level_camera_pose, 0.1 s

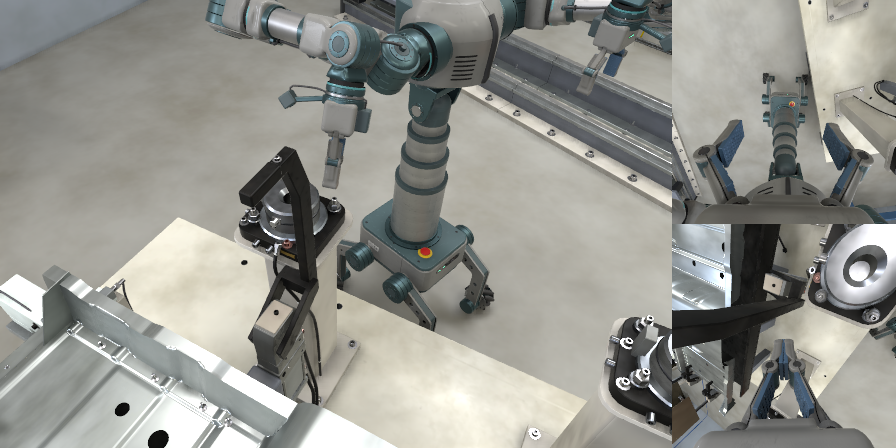R -11 548 645, -16 90 -40, 15 42 89, 0. L 532 522 914, 0 100 0, -74 0 -67, 96. Base. Camera 1628, 0 71 70, 100 0 0
R497637411484590460515542589000 L633630479500600500426500433096 B500500500

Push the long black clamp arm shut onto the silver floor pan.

R493638408479590461542544580000 L633630478
